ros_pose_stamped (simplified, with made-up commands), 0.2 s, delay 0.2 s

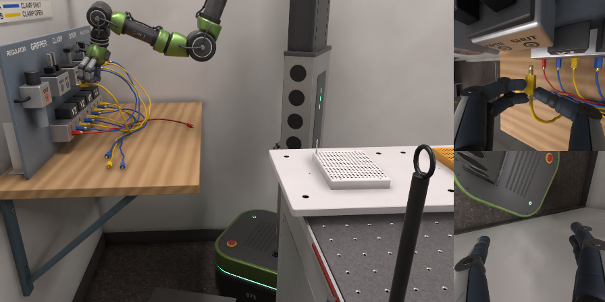R 5 -217 624, 37 16 -92, 78 48 40, 126, tips 0 -75 146, 12 74 147, -12 74 147. L 472 579 1075, 3 54 -84, 38 -78 -49, 7, tips 0 15 129, 12 -13 130, -12 -6 131. Base. Camera -541 1504 1346, 43 -82 -37, -89 -46 -1
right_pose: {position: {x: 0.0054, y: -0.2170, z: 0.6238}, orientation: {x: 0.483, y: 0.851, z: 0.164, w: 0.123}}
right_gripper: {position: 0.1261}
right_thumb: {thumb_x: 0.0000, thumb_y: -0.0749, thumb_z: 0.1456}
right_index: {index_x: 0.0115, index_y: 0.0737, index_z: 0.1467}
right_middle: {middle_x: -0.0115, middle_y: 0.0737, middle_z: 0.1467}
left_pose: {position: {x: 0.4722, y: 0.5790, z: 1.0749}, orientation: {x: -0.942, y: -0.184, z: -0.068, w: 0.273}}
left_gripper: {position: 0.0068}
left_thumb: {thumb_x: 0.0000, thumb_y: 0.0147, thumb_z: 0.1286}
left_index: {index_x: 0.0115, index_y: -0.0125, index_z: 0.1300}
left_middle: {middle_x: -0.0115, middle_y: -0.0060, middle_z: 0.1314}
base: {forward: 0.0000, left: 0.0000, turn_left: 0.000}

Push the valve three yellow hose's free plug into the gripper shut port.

right_pose: {position: {x: 0.0055, y: -0.2168, z: 0.6239}, orientation: {x: 0.483, y: 0.851, z: 0.164, w: 0.123}}
right_thumb: {thumb_x: 0.0000, thumb_y: -0.0748, thumb_z: 0.1456}
right_index: {index_x: 0.0115, index_y: 0.0736, index_z: 0.1468}
right_middle: {middle_x: -0.0115, middle_y: 0.0736, middle_z: 0.1468}
left_pose: {position: {x: 0.4990, y: 0.5952, z: 1.0750}, orientation: {x: -0.940, y: -0.179, z: -0.084, w: 0.276}}
left_gripper: {position: 0.0000}
left_thumb: {thumb_x: 0.0000, thumb_y: 0.0119, thumb_z: 0.1273}
left_index: {index_x: 0.0115, index_y: -0.0121, index_z: 0.1298}
left_middle: {middle_x: -0.0115, middle_y: -0.0023, middle_z: 0.1293}
base: {forward: -0.0001, left: -0.0001, turn_left: 0.000}
